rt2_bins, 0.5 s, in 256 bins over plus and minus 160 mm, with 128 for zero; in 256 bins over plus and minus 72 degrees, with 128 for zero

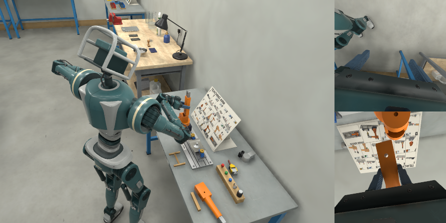R 543 -172 1009, 72 -54 -43, 56 82 -9, 40. L 300 343 930, 0 0 -100, 71 70 0, 110. Base. Camera -594 -762 1956, 65 43 -62, 58 -81 5

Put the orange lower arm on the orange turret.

0 136 144 122 132 123 125 186 128 128 128 128 128 128 0 128 128 128
